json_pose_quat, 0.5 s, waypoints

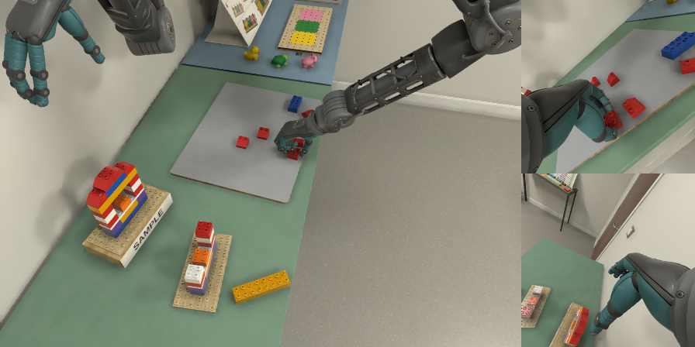R 380 -85 475, 0 0 -100, 100 0 0, 96, tips 15 -12 123, 21 106 124, 4 106 125, -13 107 122. L -37 126 30, 1 0 -100, -10 99 0, 33, tips 15 -23 124, 24 -71 125, 6 -71 125, -10 -40 66. Base. Camera 653 391 800, -56 -31 -77, -47 88 0
{"right": {"position": [0.380, -0.085, 0.475], "rotation": [0.000, 0.707, 0.707, 0.000], "gripper": 0.096, "thumb": [0.015, -0.012, 0.123], "index": [0.021, 0.106, 0.124], "middle": [0.004, 0.106, 0.125], "ring": [-0.013, 0.107, 0.122]}, "left": {"position": [-0.037, 0.126, 0.030], "rotation": [0.007, -0.051, 0.999, 0.000], "gripper": 0.033, "thumb": [0.015, -0.023, 0.124], "index": [0.024, -0.071, 0.125], "middle": [0.006, -0.071, 0.125], "ring": [-0.010, -0.040, 0.066]}, "base": [0.000, 0.000, 0.000]}

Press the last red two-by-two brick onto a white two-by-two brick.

{"left": {"position": [-0.037, 0.126, 0.029], "rotation": [0.006, -0.051, 0.999, 0.000], "gripper": 0.013, "thumb": [0.016, -0.040, 0.120], "index": [0.023, -0.063, 0.124], "middle": [0.006, -0.061, 0.123], "ring": [-0.010, -0.040, 0.065]}}
